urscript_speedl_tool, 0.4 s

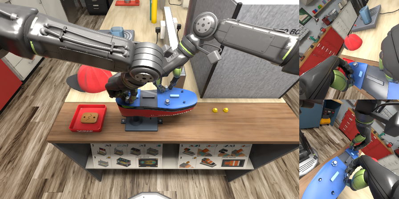R 60 380 376, 2 100 0, -98 2 -21, 14, tips 15 31 125, 23 60 125, 7 60 125, -10 41 61, -22 40 56. L -75 380 324, 1 100 -2, 77 -2 -64, 14, tips 15 -31 124, 24 -59 125, 7 -60 125, -10 -41 61, -22 -40 56. Base. Head 0 50. Camera 1388, 0 77 64, 100 0 0

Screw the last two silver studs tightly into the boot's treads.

speedl(in_tool([0.000, 0.000, 0.001, 0.00, 0.00, 0.00]), a=5) # right
rq_move(255) # right
set_thumb([0.000, 0.000, 0.000]) # right
set_index([0.000, 0.000, 0.000]) # right
set_middle([0.000, 0.000, 0.000]) # right
set_ring([0.000, 0.000, 0.000]) # right
set_little([0.000, 0.000, 0.000]) # right
speedl(in_tool([-0.003, 0.000, 0.001, 0.00, 0.00, 0.00]), a=5) # left
rq_move(255) # left
set_thumb([0.000, 0.000, 0.000]) # left
set_index([0.000, 0.000, 0.000]) # left
set_middle([0.000, 0.000, 0.000]) # left
set_ring([0.000, 0.000, 0.000]) # left
set_little([0.000, 0.000, 0.000]) # left
set_base([0.000, 0.000, 0.000])
set_head([0.00, 0.00])
